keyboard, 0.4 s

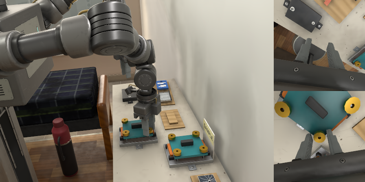R 1 536 774, 0 100 0, 51 0 86, 33. L -83 439 1079, 1 100 0, 45 0 -90, 36. Camera 592, -4 44 90, 100 8 0

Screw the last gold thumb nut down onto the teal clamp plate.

R> x33
